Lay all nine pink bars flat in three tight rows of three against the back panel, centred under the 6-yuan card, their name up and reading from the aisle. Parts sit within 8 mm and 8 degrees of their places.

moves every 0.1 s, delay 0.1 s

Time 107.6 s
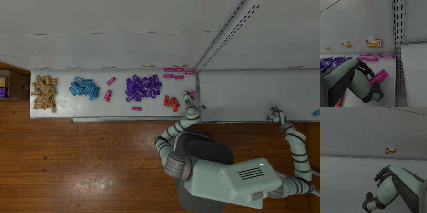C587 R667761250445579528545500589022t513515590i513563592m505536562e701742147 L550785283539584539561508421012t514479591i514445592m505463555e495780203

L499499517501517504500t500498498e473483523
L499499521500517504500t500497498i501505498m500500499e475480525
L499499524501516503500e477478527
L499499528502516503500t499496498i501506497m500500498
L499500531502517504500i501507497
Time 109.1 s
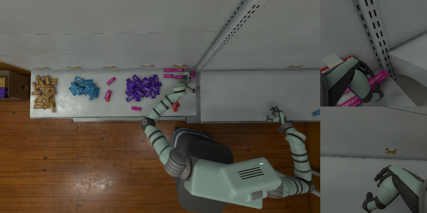C587 R667761250445579528545500589022t513515590i513563592m505536562e701742146 L550787316544588517500519402012t514479591i515445592m505463554e478755232

Lm500500502
hold
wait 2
L499500499
L499502499
L499506499
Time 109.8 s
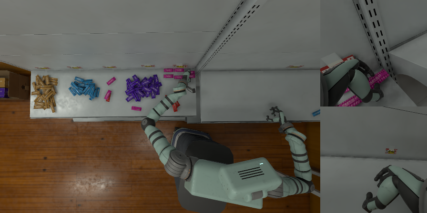C587 R667761250445579528545500589022t513515590i513563592m505536562e701742146 L550788316544588517500519402012t514479591i515445592m505463556e478755232

L499509499i500503499
L500508499t500499500i500501500
L500506499t500501500i500499500
Lt500502500
L499500499t500503500i500498500
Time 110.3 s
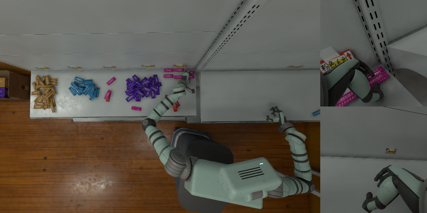C587 R667761250445579528545500589022t513515590i513563592m505536562e701742146 L550793316544588517500519402013t514479591i515444592m505463556e479757231

Lt500503501i500497500
Lt499506500i499494500m500500501
Lm500501504
Lt498506500m500500505
Lm500500504
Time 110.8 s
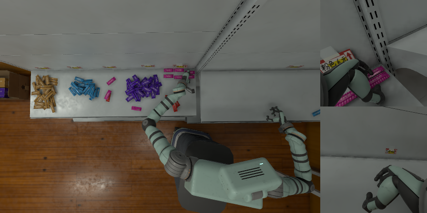C587 R667762250445579528545500589022t513515590i513563592m505536562e701742146 L550793316544588517500519402020t515483590i514438592m505463558e479757231

Lm500500503
hold
L500499499
L500497499t498503501
L500492499501501501500e498494504
L500486498501502501500t499500500i500503499
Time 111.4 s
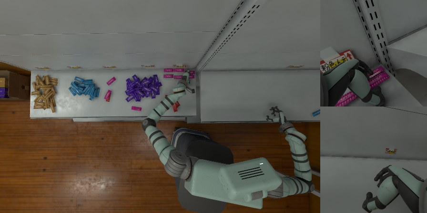C587 R667762250445579528545500589022t513515590i513563592m505536562e701742147 L550791316543589517500519402024t513487591i514438592m505463562e478756232

L500482494500505502500t501493500i500505500
L499482489499509505500i501505500
L499485485499513507500t501496500i500504500
L500488484499516508500t501498500
L500490484499516508500t501498500
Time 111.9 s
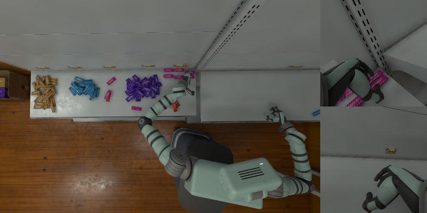C587 R667761250445579528545500589022t513515590i513563592m505536562e701742146 L550784311538592510482518403015t514481591i514443592m505463562e473748234

L500491485500516508500t500497500i500501500
L500492486501517509500t500500499
L500493487501517509500t500498499i501504499m500500499
L499494489501516508500t500500499i500501500m500500501
L500495490502516508500t500497499i500502499m500500499
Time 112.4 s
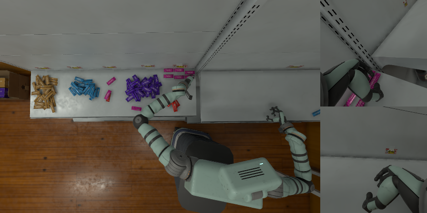C587 R667761250445579528545500589022t513515590i513563592m505536562e701742146 L549781303523597501451513414011t514478590i515446591m505463562e469737237

L500496492503517508500t500499500i499498500m500500501
L500497495503517507500
L500497497504516507500
L500498498505516507500
L500499500505517506500
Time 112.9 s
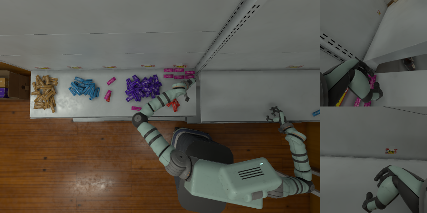C587 R667761250445579528545500589022t513515590i513563592m505536562e701742146 L549780300509600503425509435010t514477590i514444591m505463562e468731240

L500500501505517506500
L500501503506516506500
L500500505506516506500
L500501506506516505500
L500503507507516504500
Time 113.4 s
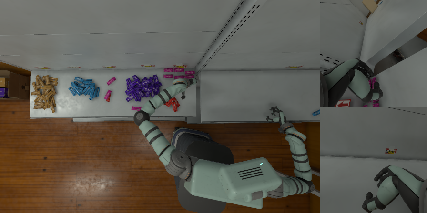C587 R667761250445579528545500589022t513515590i513563592m505536562e701742146 L549781303499599514406504466010t514477590i514444591m505463562e472731243

L500504509508517504500
L499505509508517504500
L499507509507515503500
L500508508506513502500
L500505505504509502500
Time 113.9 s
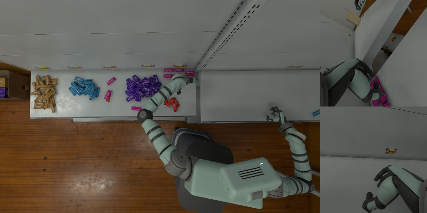C587 R667761250445579528545500589022t513515590i513563592m505536562e701742146 L549785309500596527400501496010t514477590i514444591m505463562e477734245

L499502502503504501500
hold
hold
L500499499500500500500
L500499499
hold
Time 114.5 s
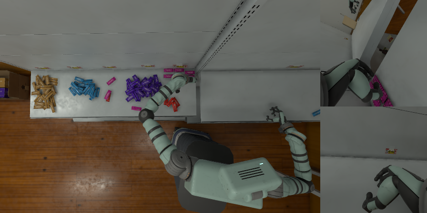C587 R667761250445579528545500589022t513515590i513563592m505536562e701742146 L549786310500596529400500499010t514477590i514444591m505463562e477735245

hold
hold
L500498499
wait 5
L499503499
L498508500
L498513501
L499516503
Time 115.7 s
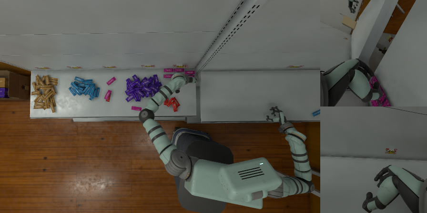C587 R667762250445579528545500589022t513515590i513563592m505536562e701742146 L549788310500596529400500500010t514477590i514444591m505463562e478736245

L500511509
L501503514
L501499515
L501498513
L501497507
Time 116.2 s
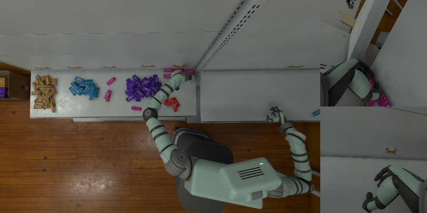C587 R667762250445579528545500589022t513515590i513563592m505536562e701742146 L549793316500596529400500500010t514477590i514444591m505463562e484739248

L499494501
L494489494
L486485488
L473489485
L463497485
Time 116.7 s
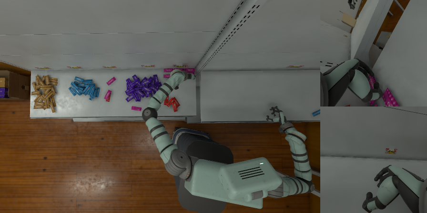C587 R667762250445579528545500589022t513515590i513563592m505536562e701742146 L545789314500595530400500499010t514477590i514444591m505463562e477736244

L465504488
L473508492
L485508501
L495508508
L500504513
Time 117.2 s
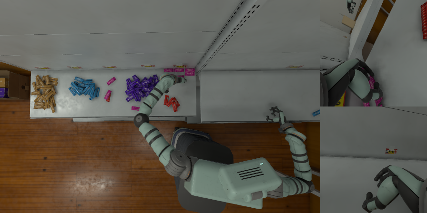C587 R667761250445579528545500589022t513515590i513563592m505536562e701742146 L531792311500596529400500500010t514477590i514444591m505463562e472738240

L500500516
L500498513
L500497507i500500501
L499492499
L496487493
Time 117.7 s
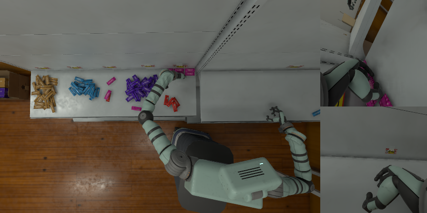C587 R667762250445579528545500589022t513515590i513563592m505536562e701742146 L531793318500596529400500500010t514477590i514444591m505463562e476738243

L484487490
L470491489
L462497489
L462502492
L474508497
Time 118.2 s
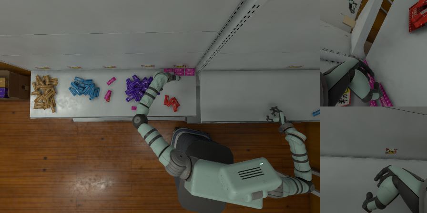C587 R667761250445579528545500589022t513515590i513563592m505536562e701742146 L519789313500596530400500499010t514477590i514444592m505463562e467735237

L488511502
L496508508
L500502512
L501499511
L500498507
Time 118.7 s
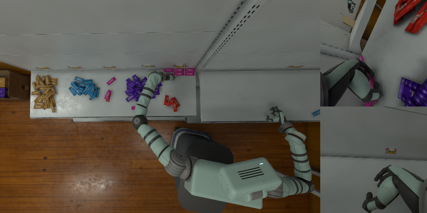C587 R667761250445579528545500589022t513515590i513563592m505536562e701742146 L512793316500596529400500500010t514477590i515444592m505463562e468737237

L500493500
L500487494e493491499
L500487492
L500489493
hold
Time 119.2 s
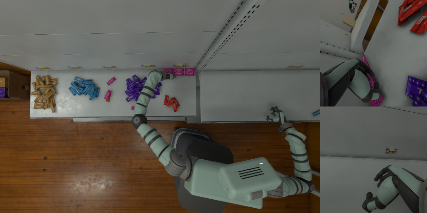C587 R667761250445579528545500589022t513515590i513563592m505536562e701742146 L512790316500596529400500499010t514477590i514444592m505463562e467734237

hold
hold
hold
hold
Le505508500
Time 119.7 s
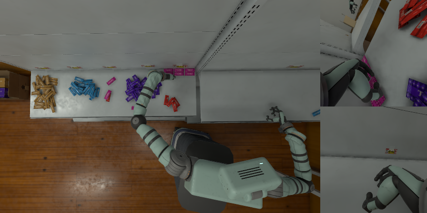C587 R667761250445579528545500589022t513515590i513563592m505536562e701742146 L512788315500596529400500499010t514477590i514444592m505463562e466733237

Le507516498
L500498499e508519498
Le508517498
hold
L499498499
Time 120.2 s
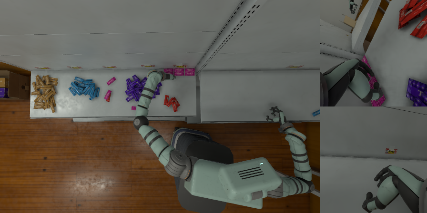C587 R667761250445579528545500589022t513515590i513563592m505536562e701742146 L512788315500596529400500500010t514477590i514444592m505463562e469741235

hold
hold
L500498496499499500500t500501500i500499499
L500497490498498500500t499507501i499493499
L500495475496494500500t499508501i499492500
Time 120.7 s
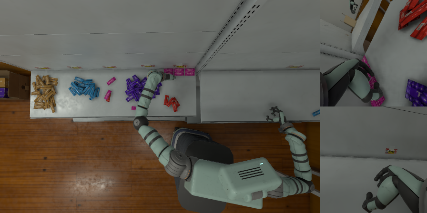C587 R667762250445579528545500589022t513515590i513563592m505536562e701742146 L512788313499596528400500498013t514479590i514442591m505463562e468740234

L500493461493489499500i499494500
L500493453491486498500t500503500
L499494450490485498500
L499495450489485497500
L500495451489485496500
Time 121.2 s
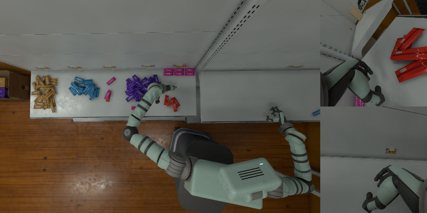C587 R667761250445579528545500589022t513515590i513563592m505536562e701742146 L512785288497599512404500472022t513485591i513437591m505463562e452731218

L500495454489485496500
L500496457490485496500e486478477
L500496461490485495500
L499496464490485494500
L499497468491485494500
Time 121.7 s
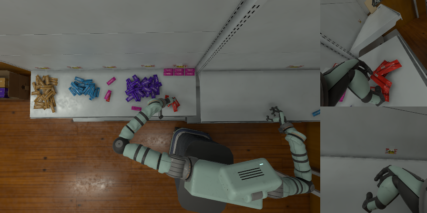C587 R667761250445579528545500589022t513515590i513563592m505536562e701742147 L512784267504600495415500448022t513485591i513436591m505463562e445720207

L499497473491485494500
L499497477492485493500
L500498480492485493500
L500498484493485492500
L499498488493485492500
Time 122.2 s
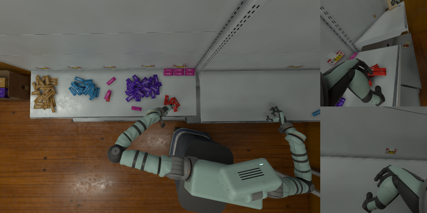C587 R667761250445579528545500589022t513515590i513563592m505536562e701742147 L513783253522596482436500423022t513485591i513436591m505463562e442707198

L499498492494486492500
L499498496495485491500
L499499499495485491500
L499500501495485491500
L499500504496485491500
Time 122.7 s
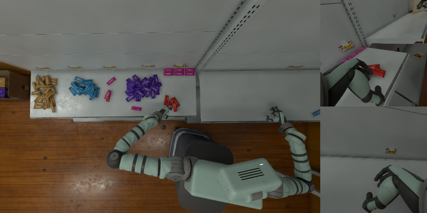C587 R667761250445579528545500589022t513515590i513563592m505536562e701742147 L513783251543588481461500408022t513485591i513436591m505463562e441709191

L499500506497485491500
L500501506498486491500
L500501506498488492500
L500501504499492494500
L500500501500496497500
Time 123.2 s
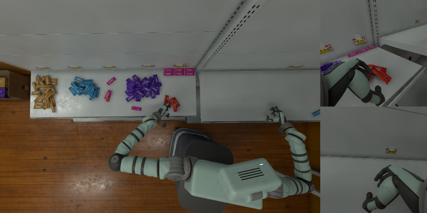C587 R667761250445579528545500589022t513515590i513563592m505536562e701742147 L513784255560579490483500401022t513485591i513436591m505463562e441718185

hold
hold
hold
B499506500
B498517499
B496529499
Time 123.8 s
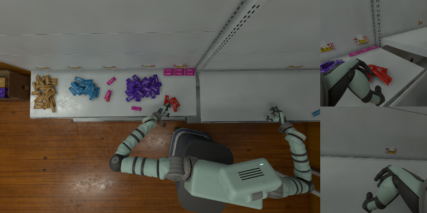C587 R667762250445578528545500589022t513515590i513563592m505536562e700742147 L513783255560579490484500401022t513485591i513436591m505463562e440719185

L494501500 B495540499
B494549499
B493556499
B492560498
B492562498
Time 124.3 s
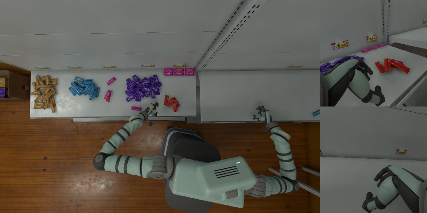C587 R640761252445579528545500589022t513515590i513563592m505536562e670742148 L486784258560579490484500401022t513485591i513436591m505463562e410718188

B493561499
B493558499
B493552498
B494544498
B496535499
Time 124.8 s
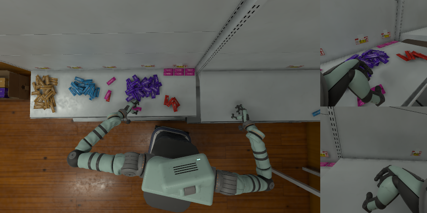C587 R610761254446579528546500589022t513515590i513563592m505536562e644742150 L456784261561579490483500401022t513485591i513436591m505463562e384718191

B497524500
B498512500
hold
hold
L502498499
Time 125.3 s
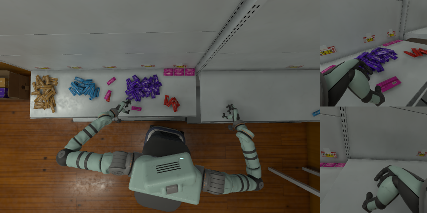C587 R599761254445579529546500589022t513515590i513563592m505536562e632742150 L445784261561579490483500401022t513485591i513436591m505463562e373719192

hold
hold
hold
hold
hold
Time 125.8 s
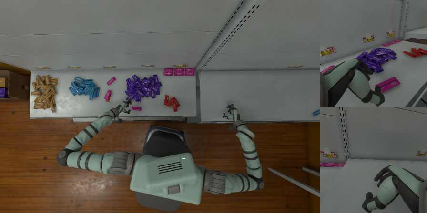C587 R600761254445579529546500589022t513515590i513563592m505536562e632742150 L446784261561579490483500401022t513485591i513436591m505463562e373719192

hold
hold
hold
L501500499
L503502498
L506507497
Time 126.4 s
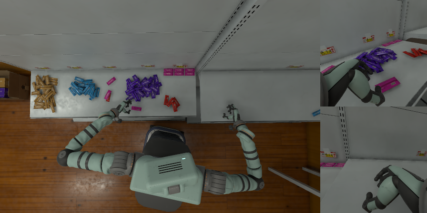C587 R600761254445579529546500589022t513515590i513563592m505536562e632742150 L446784261560579490483500401022t513485591i513436591m505463562e373719192

L509512496
L510515496
L510515497t500497500i500503500
L507511498t501495499i501505500
L503507499
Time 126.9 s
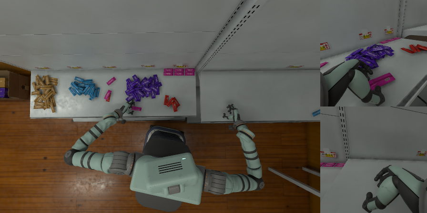C587 R600761254445579529546500589022t513515590i513563592m505536562e632742150 L452792260561579490483500401020t513484591i514438591m505463562e376733189

L500503499i501505500
L500501499t500498500i500505500
L500500499t499502500i500505500
Lt499503500i500505500
Lt499500500i500501499
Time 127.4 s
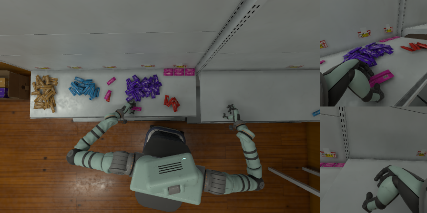C587 R600761254445579529546500589022t513515590i513563592m505536562e632742150 L452793260560579490483500401014t514480590i514444591m505463562e376734189

Lt500495500i500502499m500500498
Lt500493499i500503498m500500497
hold
Li501504499m500500497
R499497500501499500500 L500499499t500495499i501505499
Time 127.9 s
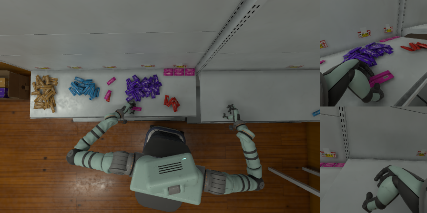C587 R600761254445579529546500589022t513515590i513563592m505536562e632742150 L452794260560579490483500401012t515479590i515445591m505463560e376734189

R497496502503498499500 L500496499i501506498m500500497
R493493505506495498500 L500491499t500495498
R489489508510492496500 L502485500499500499500t500497498i501505498m500500497
R487488509513490496500 L508481502495499498500t499498499i500503499
R486488510514489496500 L516481503491498496500m500499499
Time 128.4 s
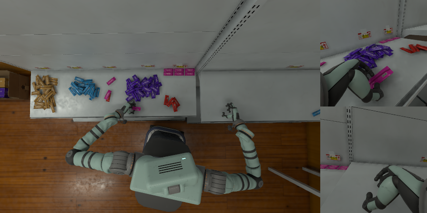C587 R596758258446577533537487592022t513515590i513563592m505536562e631745152 L453789260561578488483498401011t515478591i515445592m505463555e376731191

R486489511514488495500 L522483505488497495500
R485489511514488495500 L526484506485496494500t500498498i501504498
R485490511514489496500 L528486507484496493500t500497498i501505498
R486490511514489496500 L528487506484496493500t500496498m500500499
R486490511514489495500e496508513 L528486506484496493500i501506498
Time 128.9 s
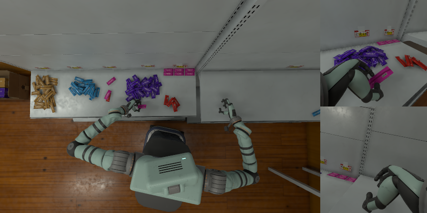C587 R588753264444572541514460591022t513515590i513563592m505536562e629750158 L467781263570566473488474404012t514478591i515445592m505462555e378735205

R485490510514489496500 L528486506484496493500t500495497i501507497m500500498
R485491510514488496500 L528487506484496493500
R486492511514488495500 L528488506484496493500
R486492511515489495500 L528488507484496494500
R485492511515489495500 L528488507484496494500
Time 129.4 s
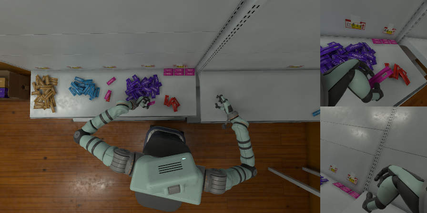C587 R580748271441566546491437577022t513515590i513563592m505536562e627754166 L483774267580545462490446416012t514478591i514445592m505462553e386740221

R485492511514488495500 L528488506484496493500e519514523
R485492510514488495500 L528488506484496493500e520514521
R486493510514489495500 L528488506485496493500
R486493511514489495500 L528488505485496493500
R485494511514489495500 L528489505484496494500
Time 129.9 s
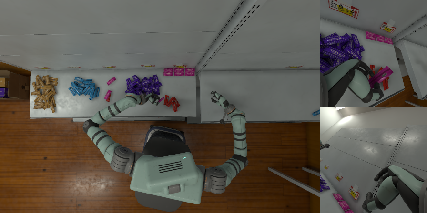C587 R571745278436558550470421553022t513515590i513563592m505536562e617763179 L499767271588521457487424436012t515478591i514445592m505462553e397746233

R485495510514489495500 L528489506484496494500
R487496510513489496500 L528489506484496493500
R488496509511491496500 L528489506484495493500
R492497505507494497500 L528489506484495494500
R496498501504497499500 L527490505484496494500
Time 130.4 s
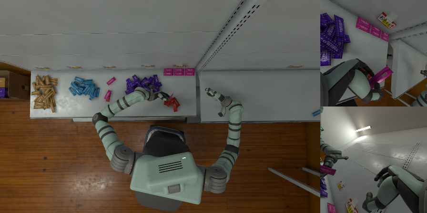C587 R564743284431552550456415527022t513515590i513563592m505536562e610766190 L514761274592499461481411459012t515478591i514445592m505462553e407749241

R499499500 L528490505485496493500
L528490505485495493500
L528489506484495494500e527510508
L528490506484496494500e528510507
L528490506484496493500
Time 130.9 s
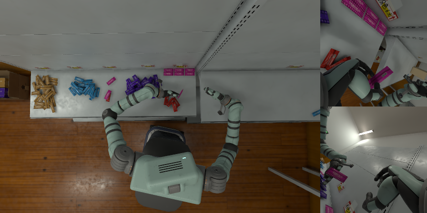C587 R563743284430551550454414523022t513515590i513563592m505536562e609766192 L532755279593475473471405489012t515478591i514445592m505462553e424754248

L528490506484495493500
L528491505484495494500
L527491505484496494500
L525492505486496494500
L521494504488496495500
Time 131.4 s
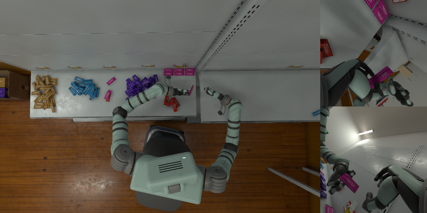C587 R563743284430551550454414523022t513515590i513563592m505536562e609766192 L548750283590457491459410515012t515478591i514445592m505462553e438757250

L514496502492498496500
L506497500496499498500
Lt500497498i501505498
L499498499t500499499i501503499m500500501
Lm500500502
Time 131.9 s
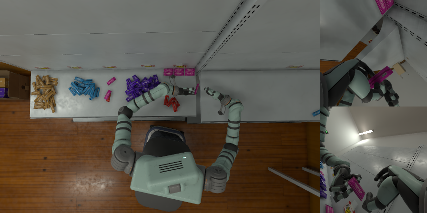C587 R564743284430551550454414523022t513515590i513563592m505536562e609766192 L553749284588453498454414523012t515478591i514445592m505462553e442758250

hold
Lm500500502
hold
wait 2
R499498499500499500500
R498499501499497501500
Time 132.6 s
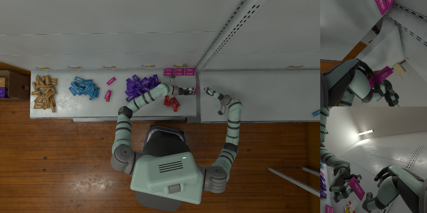C587 R563743284430551550455414523022t513515590i513563592m505536562e609766192 L553749285588453498454414523012t515478591i515445592m505463555e442758250

R497502504497493503500
R496504507495489505500
R495504509494487506500
R494504510493486507500
R493505509494487506500e486492528
